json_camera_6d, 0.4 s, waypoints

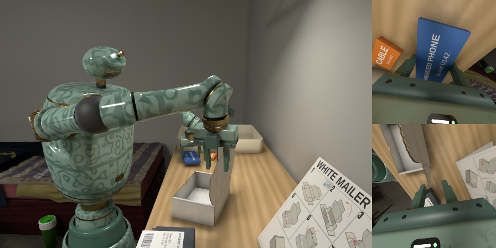R 88 117 672, 9 92 39, 93 7 -37, 40. L 25 177 1319, -2 90 43, -99 5 -14, 82. Base. Camera 502, -1 -97 -23
{"right": {"position": [0.088, 0.117, 0.672], "rotation": [0.366, -0.396, 0.842, 0.926, 0.068, -0.371], "gripper": 0.040}, "left": {"position": [0.025, 0.177, 1.319], "rotation": [0.148, 0.425, -0.893, -0.989, 0.049, -0.140], "gripper": 0.082}, "base": [0.000, 0.000, 0.000]}

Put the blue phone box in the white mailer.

{"right": {"position": [0.088, 0.117, 0.672], "rotation": [0.366, -0.397, 0.842, 0.926, 0.068, -0.371], "gripper": 0.040}, "left": {"position": [0.037, 0.131, 1.218], "rotation": [-0.071, 0.428, -0.901, -0.997, -0.003, 0.077], "gripper": 0.079}, "base": [0.000, 0.000, 0.000]}
